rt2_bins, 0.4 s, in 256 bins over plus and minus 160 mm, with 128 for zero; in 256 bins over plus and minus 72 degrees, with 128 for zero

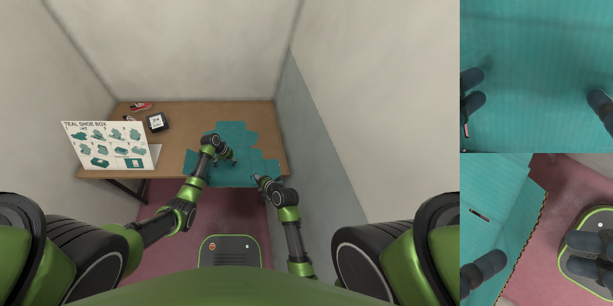R 386 -163 81, 23 0 -97, -82 -53 -20, 46, tips 0 -32 129, 12 31 131, -12 31 131. L 554 31 30, -1 5 -100, -1 -100 -5, 90, tips 0 54 145, 12 -53 147, -12 -53 147. Base. Head 0 57. Camera 101 -1 857, 54 0 -84, 0 -100 0

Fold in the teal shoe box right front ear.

0 127 128 128 128 128 128 162 128 128 128 128 128 128 128 128 128 128 128 123 128 128 128 73 128 128 128 128 128 128 128 128 128 128 128 128 128 128
